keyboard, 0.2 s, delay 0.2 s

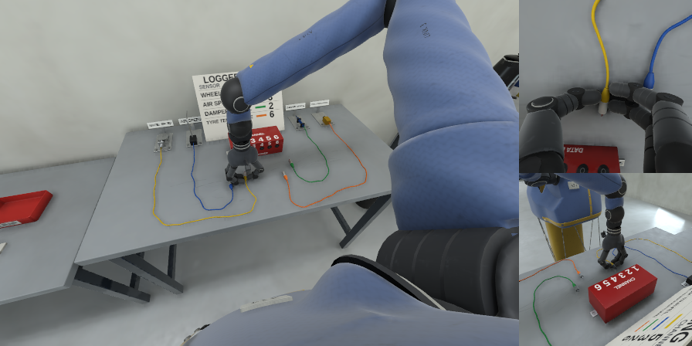R -61 584 489, 1 100 0, -97 1 -24, 10, tips 0 -18 158, 15 15 160, -15 15 160. Camera 1435, 0 74 67, 100 0 0

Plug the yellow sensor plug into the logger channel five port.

> x4 thumb 0 4 -2 index 0 1 0 middle 0 -3 -1
